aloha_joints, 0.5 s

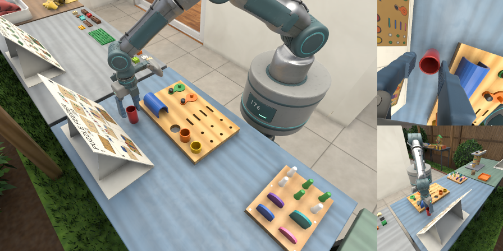R joints 29 55 75 0 52 -119, 608 -322 71, -3 2 -100, -100 1 3, 52. Torso joints 162. Base. Camera 853 294 729, -41 -47 -78, -76 65 1
[0.507, 0.953, 1.311, -0.003, 0.912, -2.068, 0.58, 0.162, 0.000, 0.000, 0.000]

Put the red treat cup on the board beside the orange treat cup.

[0.505, 0.973, 1.302, -0.002, 0.900, -2.068, 0.58, 0.162, 0.000, 0.000, 0.000]
